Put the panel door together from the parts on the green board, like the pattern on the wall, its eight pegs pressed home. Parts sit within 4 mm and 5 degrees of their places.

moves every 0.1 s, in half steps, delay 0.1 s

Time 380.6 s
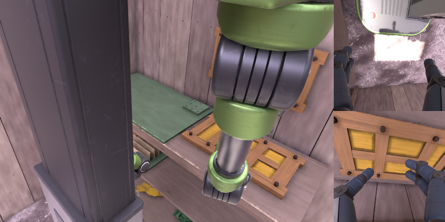C533 R592642432510597522412498548058t500462646i512537647m488537647e545627356 L462744414488598487432483429126t500575645i512426647m488426647e441628392

hold
hold
hold
hold
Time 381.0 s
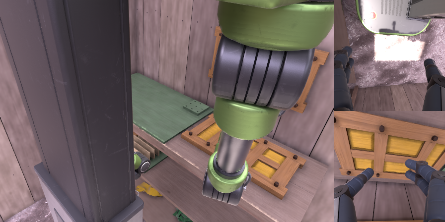C533 R592642432510597523412497548058t500462646i512537647m488537647e545628356 L462744414488598487432482429126t500575645i512426647m488426647e441628392

hold
hold
hold
hold
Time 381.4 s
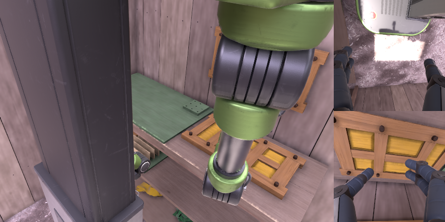C533 R592642432510597523413497548058t500462646i512537647m488537647e545627356 L462744414488598487432482429126t500575645i512426647m488426647e441628392

hold
hold
hold
hold
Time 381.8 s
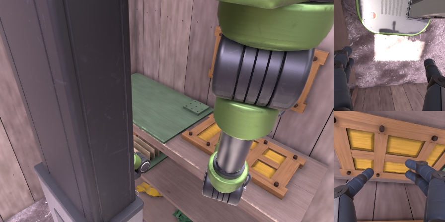C533 R592642432510597523413497548058t500462646i512537647m488537647e545627356 L462744414488598487432482429126t500575645i512426647m488426647e441628392

done
